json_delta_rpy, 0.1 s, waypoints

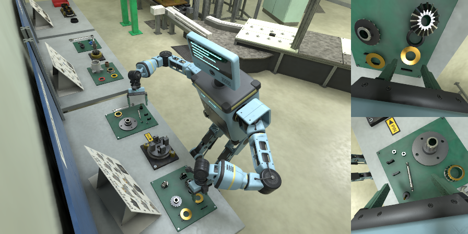R 462 -392 72, 14 45 -88, 96 -26 1, 110. L 462 381 48, 0 15 -99, -100 0 0, 63. Base. Camera 900 770 1134, -40 -60 -69, -86 51 5

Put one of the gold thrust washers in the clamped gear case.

{"right": {"position": {"x": 0.6, "y": 0.7, "z": -0.3}, "rotation": {"roll": 0.4, "pitch": -0.3, "yaw": 0.3}}, "left": {"position": {"x": -1.3, "y": 4.7, "z": -31.2}, "rotation": {"roll": -0.1, "pitch": -0.5, "yaw": 0.0}}, "base": {"forward": 0.5, "left": -0.2, "turn_left": 0.0}}
